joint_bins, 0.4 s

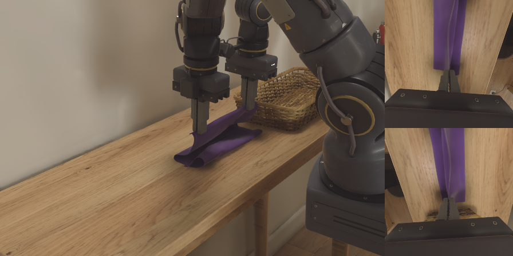R joints -12 40 23 108 -46 51 -25, 413 -29 84, 9 0 -100, 100 -1 9, 2. L joints 2 28 18 116 -42 46 -45, 416 148 85, 9 -1 -100, -100 1 -9, 2. Torso joints 482. Base. Camera -180 867 452, 60 -71 -37, -77 -63 -5

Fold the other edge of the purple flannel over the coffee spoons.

113 133 116 163 109 99 167 0 117 130 112 168 100 96 166 0 128 128 128 128
